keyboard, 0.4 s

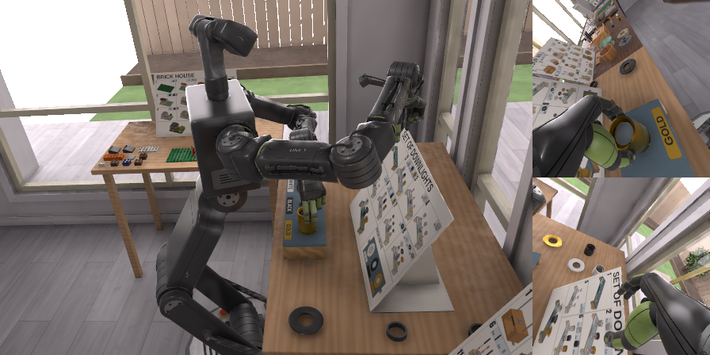R 330 575 1133, -1 100 -1, 47 1 88, 65, tips 15 7 124, 24 87 125, 6 87 126, -10 40 66, -22 39 59. L 58 812 1100, 1 100 3, -14 -2 99, 51, tips 15 -15 124, 23 -81 125, 6 -80 125, -10 -40 64, -21 -39 58. Base. Camera 1752, -4 52 85, 100 8 0

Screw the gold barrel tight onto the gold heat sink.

L> a2 r1 s1 e42 j1 x15 thumb 0 -2 -1 index 0 1 0 middle 0 1 0 ring 0 0 -4 little 0 -1 -2
